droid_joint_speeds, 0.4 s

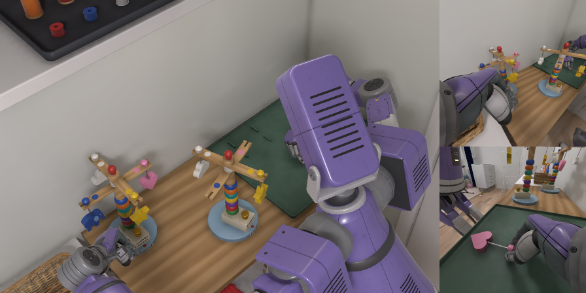R joints 94 65 -99 64 136 -86 -81, 373 -370 19, -49 10 -87, 19 98 0, 7, tips 16 30 125, 15 61 126, 6 43 71, -10 40 63. L joints 93 86 -57 98 126 -73 -9, 422 323 267, -25 -43 -87, -87 50 0, 0, tips 21 -44 81, 18 -47 124, 6 -44 74, -10 -40 66. Torso joints 460. Base. Camera -219 680 1344, 47 -50 -72, -77 -63 -6

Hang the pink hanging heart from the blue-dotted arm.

[0.15, 0.47, 0.12, 0.75, -0.22, 0.37, 0.12, 1.00, 0.002, -0.005, 0.000, 0.000, 0.004, 0.001, 0.000, 0.001, -0.009, 0.000, 0.003, -0.005, 0.00, 0.00, 0.00, 0.00, 0.00, 0.00, 0.00, 1.00, 0.000, 0.000, 0.000, 0.000, 0.000, 0.000, 0.000, 0.000, 0.000, 0.000, 0.000, 0.000, 0.000, 0.000, 0.000, 0.000]
